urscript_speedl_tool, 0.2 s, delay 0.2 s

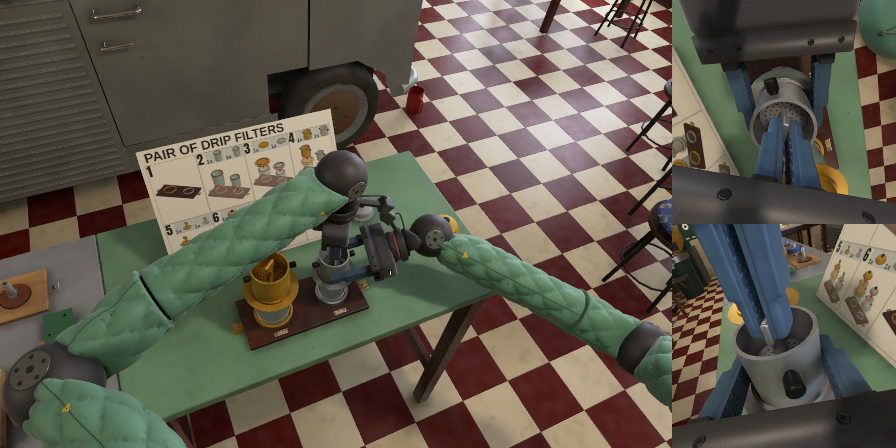R 37 824 559, -95 26 -20, -20 0 98, 60. L 41 778 559, 1 100 0, -11 0 -99, 5. Base. Camera 945, 4 78 63, 100 -5 0

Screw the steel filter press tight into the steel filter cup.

speedl(in_tool([0.000, 0.000, 0.000, 0.00, 0.00, 0.00]), a=5) # right
rq_move(149) # right
speedl(in_tool([0.002, -0.003, -0.001, 0.00, -0.01, 2.12]), a=5) # left
rq_move(255) # left
set_base([0.000, 0.000, 0.00])
